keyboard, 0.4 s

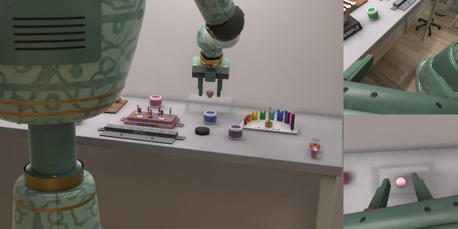R 128 485 1733, 3 90 43, 100 1 -9, 45. L -466 493 1423, 73 63 27, 18 20 -96, 110. Base. Camera 554, 1 31 95, 100 -2 0

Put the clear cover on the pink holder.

R> f1 x40
